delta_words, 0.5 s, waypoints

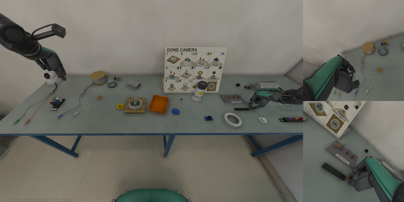R 591 457 381, 1 100 1, -1 -1 100, 0, tips 15 34 124, 16 55 126, 7 43 74, -10 40 66, -21 39 59. L -383 245 380, 0 100 0, 49 0 -87, 14, tips 15 -26 125, 15 -67 126, 6 -43 75, -10 -40 66, -22 -39 60. Base. Head 0 32. Camera 1179, 0 73 68, 100 0 0

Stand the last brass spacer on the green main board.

R left 1 up 13 tipaway 0 open 1t500500499i500499499m500500498r500500499l500500499 L right 0 open 1t500500500i500500500m500500500r500500500l500500500 B500500500
